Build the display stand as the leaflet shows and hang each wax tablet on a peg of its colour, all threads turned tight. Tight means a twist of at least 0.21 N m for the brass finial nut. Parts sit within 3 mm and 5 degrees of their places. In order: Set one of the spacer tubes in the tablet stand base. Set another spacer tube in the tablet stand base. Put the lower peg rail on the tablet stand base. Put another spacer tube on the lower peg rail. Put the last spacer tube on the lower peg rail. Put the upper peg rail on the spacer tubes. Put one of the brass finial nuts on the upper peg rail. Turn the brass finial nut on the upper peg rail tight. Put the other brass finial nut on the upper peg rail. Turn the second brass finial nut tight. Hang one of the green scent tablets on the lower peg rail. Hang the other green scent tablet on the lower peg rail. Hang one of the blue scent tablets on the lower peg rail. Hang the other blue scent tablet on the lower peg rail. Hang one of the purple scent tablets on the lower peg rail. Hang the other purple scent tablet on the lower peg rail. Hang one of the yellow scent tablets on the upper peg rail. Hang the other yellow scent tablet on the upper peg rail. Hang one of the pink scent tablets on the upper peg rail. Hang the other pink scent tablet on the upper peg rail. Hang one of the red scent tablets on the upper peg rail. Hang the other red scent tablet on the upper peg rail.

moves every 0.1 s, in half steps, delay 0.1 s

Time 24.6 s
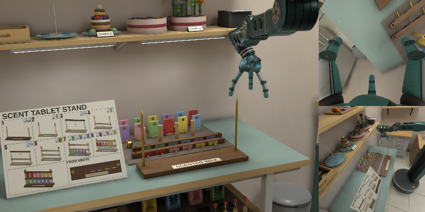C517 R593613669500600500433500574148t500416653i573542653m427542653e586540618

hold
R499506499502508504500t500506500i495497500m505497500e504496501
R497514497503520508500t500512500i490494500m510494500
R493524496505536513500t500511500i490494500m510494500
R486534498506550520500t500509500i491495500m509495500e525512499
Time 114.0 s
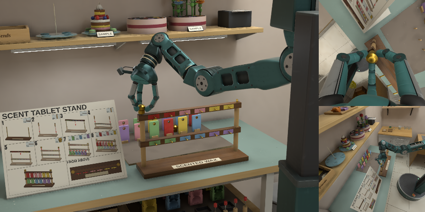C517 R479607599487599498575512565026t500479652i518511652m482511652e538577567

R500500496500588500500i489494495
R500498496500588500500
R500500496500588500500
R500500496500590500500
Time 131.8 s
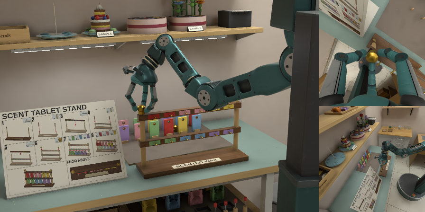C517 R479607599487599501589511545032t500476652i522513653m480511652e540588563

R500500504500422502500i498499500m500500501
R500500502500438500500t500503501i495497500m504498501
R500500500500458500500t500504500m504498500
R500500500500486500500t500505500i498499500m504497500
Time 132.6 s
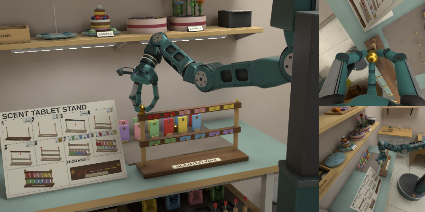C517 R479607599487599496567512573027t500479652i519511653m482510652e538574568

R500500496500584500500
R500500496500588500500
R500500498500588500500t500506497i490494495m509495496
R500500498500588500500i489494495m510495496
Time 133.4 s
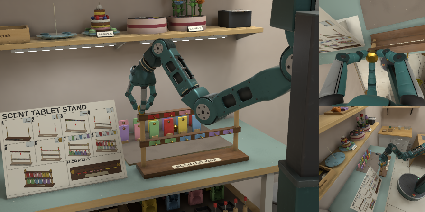C517 R479607599492599511591512460026t500479652i519511653m483510652e537597554

R502498498500496498500t500500499i499500500m501500500
R502500498500466498500t500499500i501500500m499500500
R504500500500436500500t500499500i501501500m498501500
R504500502500418500500t500498500i502501500m498501500
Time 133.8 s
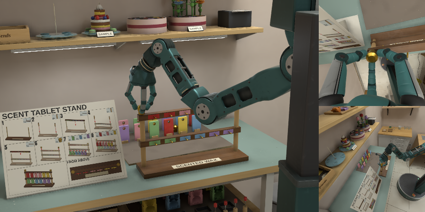C517 R479607599491599510595511470028t500477652i520512653m482510652e537596553

R502500502500412500500m498501500
R500500502498410500500
R500498502498410500500m498501500
R500498502498414502500m498501500
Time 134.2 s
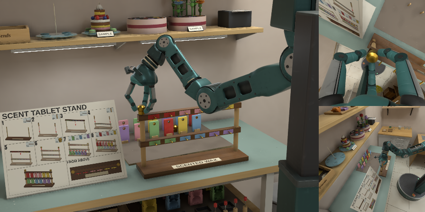C517 R480607599487599503593511535032t500475652i522513653m480511652e540590561

R500498502498420502500m498501500
R500500504500428500500t500502500i496498499m503498500
R500500502500444500500t500504500i494497499
R500500500500468500500m504498500
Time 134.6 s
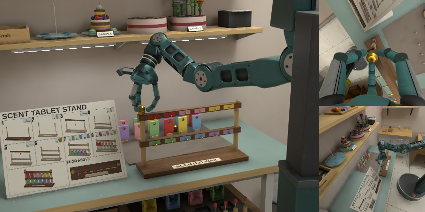C517 R479607599488599495559512580031t500476652i521512653m480512652e538574568

R500500498500498500500t500504501i499500500m503498500
R500500498500524500500t500501500i497498499m503498499
R500502498500550500500t500504498i492495496m507496496
R500502498500568500500t500505497i490494495m508495496
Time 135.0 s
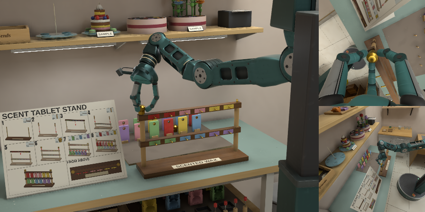C517 R479607599487599495562512578028t500478653i520512653m482511653e538571568

R500500496500580500500
R500500496500586500500
R500500496500588500500
R500500496500590500500t500506497i490494495m509495496
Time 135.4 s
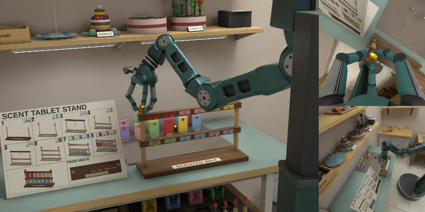C517 R479607599487599503595512528026t500479652i519511652m482510652e540588563

R500500496502590500500t500507497i489493495m510495496
R500500498502588500500m510494495
R500498498500568500500
R500498498500544500500t500506497i490494495m508495496
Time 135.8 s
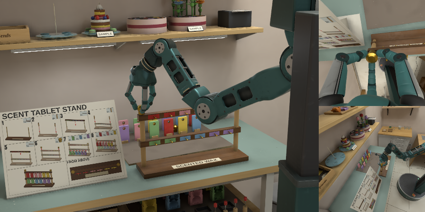C517 R479607599491599511593512465026t500479652i519511652m483510652e538596554

R502498498500512498500t500503499i496498499m503498499
R502498498500484498500t500499500i501500500m499500500
R502500500500454498500t500499500m499501500
R502500500500426500500t500499500i501501500m498501500
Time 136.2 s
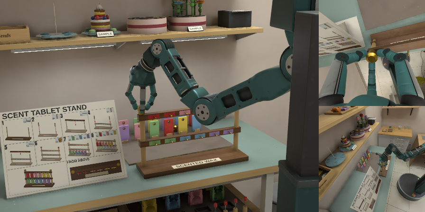C517 R479607599492599511592512463028t500477652i520512653m482510652e536597553

R502500502500414500500t500499500i501501500m498501500
R502500504500412500500t500499500
R502500504498412500500
R500498502498412502500m498501500
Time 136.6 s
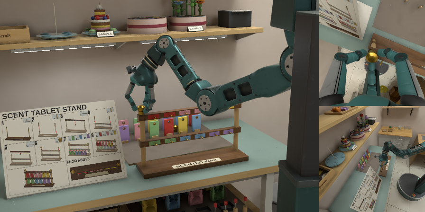C517 R480607599488599504596511526031t500476652i521512653m480511652e540592560

R500498502498414502500
R500498502500418500500i499499499m500500501
R500500502500434500500t500505500i495497499m504498500
R498500500500454500500i495497500
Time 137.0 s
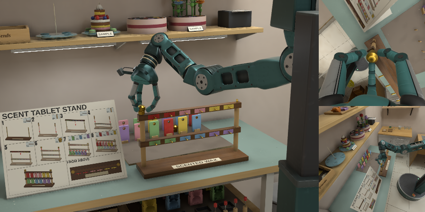C517 R480607599487599495563512577032t500476652i521512652m479512653e538576567

R500500500500482500500i500500501m504497500
R500500498500510500500t500501500i498499499m503498499
R502502498500538500500t500504498i493496496m507496496
R500502498500564500500t500505497i490495495m508495495
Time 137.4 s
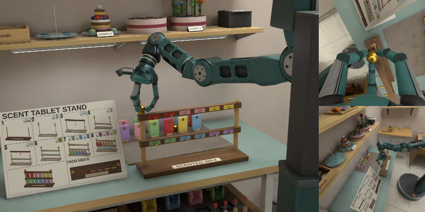C517 R479607599488599495558512581028t500479653i520512653m482511653e537569569

R500500498500580500500m507496496
R500500498500586500500
R500500498500588500500
R500500498500588500500
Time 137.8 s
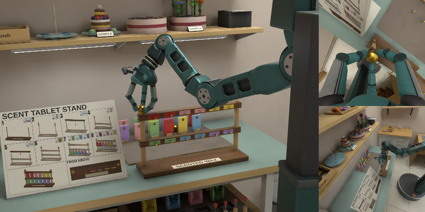C517 R479607599487599502593511534026t500479652i519511652m482510652e540587563

R500500498502588500500
R500498498502588500500t500506498i491495496m508496497
R500498498500578500500t500505498i492496496m507497497
R502498498500554500500t500506498i491495496m508496497
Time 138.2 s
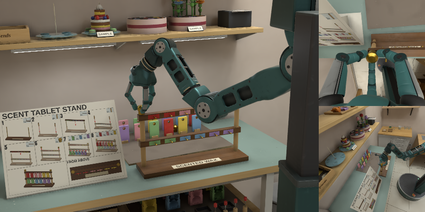C517 R479607599490599510597512477026t500479652i519511652m482510652e538596555

R502498498500530500500t500507497i490494495m509495496
R502498498500512500500t500508497i489493495m510495496
hold
hold
